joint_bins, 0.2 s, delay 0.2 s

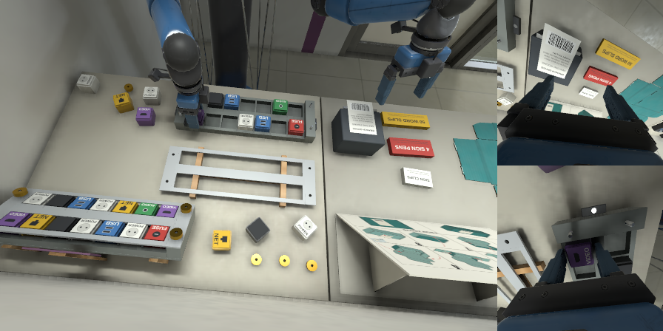R joints -10 -12 115 0 -103 -66, 355 -170 38, 0 0 -100, -97 26 0, 55. L joints 20 5 121 0 -112 -20, 458 355 171, 23 8 -97, -1 100 8, 94. Torso joints 723. Base. Camera 796 -127 644, -39 12 -91, 18 98 6

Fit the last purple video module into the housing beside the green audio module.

132 129 140 128 115 123 179 128 128 128 128 128 128 255 128 128 128 128
